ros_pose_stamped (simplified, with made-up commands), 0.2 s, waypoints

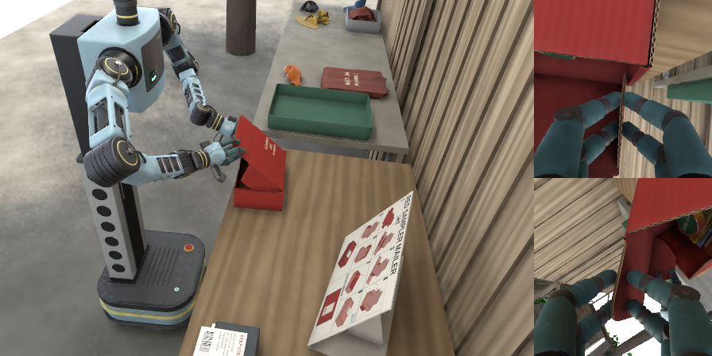R 395 -92 1003, 68 72 -15, -46 26 -85, 9, tips 19 -13 130, 19 12 129, -19 11 130, -19 -12 129. L 428 111 909, 92 -4 -40, -1 99 -12, 0, tips 19 6 130, 19 -7 130, -19 -9 130, -19 4 129. Base. Camera 528 -1197 1770, -2 78 -62, 100 7 6
right_pose: {position: {x: 0.3950, y: -0.0919, z: 1.0032}, orientation: {x: -0.603, y: 0.458, z: -0.070, w: 0.650}}
right_gripper: {position: 0.0089}
right_thumb: {thumb_x: 0.0188, thumb_y: -0.0133, thumb_z: 0.1303}
right_index: {index_x: 0.0186, index_y: 0.0118, index_z: 0.1293}
right_middle: {middle_x: -0.0186, middle_y: 0.0112, middle_z: 0.1296}
right_ring: {ring_x: -0.0186, ring_y: -0.0115, ring_z: 0.1293}
left_pose: {position: {x: 0.4279, y: 0.1105, z: 0.9090}, orientation: {x: -0.037, y: 0.836, z: -0.047, w: 0.545}}
left_gripper: {position: 0.0000}
left_thumb: {thumb_x: 0.0186, thumb_y: 0.0059, thumb_z: 0.1301}
left_index: {index_x: 0.0186, index_y: -0.0068, index_z: 0.1303}
left_middle: {middle_x: -0.0186, middle_y: -0.0085, middle_z: 0.1303}
left_ring: {ring_x: -0.0186, ring_y: 0.0043, ring_z: 0.1293}
base: {forward: 0.0000, left: 0.0000, turn_left: 0.000}

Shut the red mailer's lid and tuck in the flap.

right_pose: {position: {x: 0.3946, y: -0.0923, z: 1.0031}, orientation: {x: -0.605, y: 0.456, z: -0.073, w: 0.649}}
right_gripper: {position: 0.0057}
right_thumb: {thumb_x: 0.0188, thumb_y: -0.0102, thumb_z: 0.1308}
right_index: {index_x: 0.0186, index_y: 0.0108, index_z: 0.1308}
right_middle: {middle_x: -0.0186, middle_y: 0.0092, middle_z: 0.1311}
right_ring: {ring_x: -0.0186, ring_y: -0.0107, ring_z: 0.1308}
left_pose: {position: {x: 0.4284, y: 0.1102, z: 0.9085}, orientation: {x: -0.036, y: 0.836, z: -0.048, w: 0.545}}
left_thumb: {thumb_x: 0.0186, thumb_y: 0.0079, thumb_z: 0.1301}
left_index: {index_x: 0.0186, index_y: -0.0089, index_z: 0.1303}
left_middle: {middle_x: -0.0186, middle_y: -0.0106, middle_z: 0.1304}
left_ring: {ring_x: -0.0186, ring_y: 0.0064, ring_z: 0.1294}
